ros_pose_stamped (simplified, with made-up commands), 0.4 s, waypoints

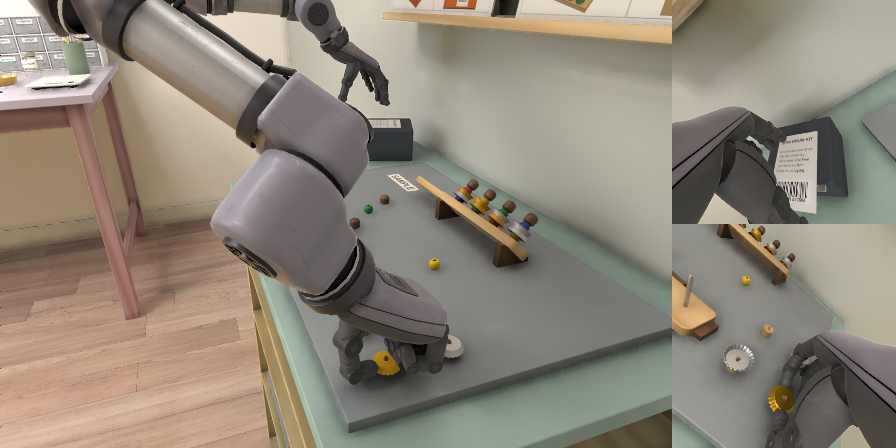R 291 -672 17, 0 -1 -100, 100 -5 0, 13, tips 15 25 108, 22 64 109, 5 44 73, -11 40 65, -27 38 58. L 622 -25 130, 0 0 -100, -100 0 0, 96, tips 15 12 123, 26 -105 124, 5 -106 125, -16 -106 122, -40 -102 103. Base. Camera 97 -961 351, 39 81 -45, 90 -44 -2
right_pose: {position: {x: 0.2911, y: -0.6721, z: 0.0167}, orientation: {x: 0.723, y: 0.691, z: -0.002, w: 0.003}}
right_gripper: {position: 0.0135}
right_thumb: {thumb_x: 0.0155, thumb_y: 0.0251, thumb_z: 0.1080}
right_index: {index_x: 0.0224, index_y: 0.0637, index_z: 0.1092}
right_middle: {middle_x: 0.0050, middle_y: 0.0436, middle_z: 0.0729}
right_ring: {ring_x: -0.0113, ring_y: 0.0403, ring_z: 0.0649}
right_little: {little_x: -0.0271, little_y: 0.0377, little_z: 0.0584}
left_pose: {position: {x: 0.6223, y: -0.0252, z: 0.1302}, orientation: {x: 0.707, y: -0.707, z: 0.000, w: 0.000}}
left_gripper: {position: 0.0960}
left_thumb: {thumb_x: 0.0150, thumb_y: 0.0120, thumb_z: 0.1231}
left_index: {index_x: 0.0259, index_y: -0.1054, index_z: 0.1244}
left_middle: {middle_x: 0.0050, middle_y: -0.1062, middle_z: 0.1253}
left_ring: {ring_x: -0.0161, ring_y: -0.1063, ring_z: 0.1217}
left_little: {little_x: -0.0397, little_y: -0.1020, little_z: 0.1032}
base: {forward: 0.0000, left: 0.0000, turn_left: 0.000}

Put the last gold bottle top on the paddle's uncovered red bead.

right_pose: {position: {x: 0.2914, y: -0.6721, z: 0.0216}, orientation: {x: 0.723, y: 0.691, z: -0.002, w: 0.003}}
right_gripper: {position: 0.0000}
right_thumb: {thumb_x: 0.0163, thumb_y: 0.0295, thumb_z: 0.1073}
right_index: {index_x: 0.0224, index_y: 0.0586, index_z: 0.1082}
right_middle: {middle_x: 0.0050, middle_y: 0.0436, middle_z: 0.0687}
right_ring: {ring_x: -0.0114, ring_y: 0.0403, ring_z: 0.0607}
right_little: {little_x: -0.0271, little_y: 0.0377, little_z: 0.0548}
left_pose: {position: {x: 0.6225, y: -0.0254, z: 0.1303}, orientation: {x: 0.707, y: -0.707, z: 0.000, w: 0.000}}
base: {forward: 0.0001, left: 0.0001, turn_left: 0.000}
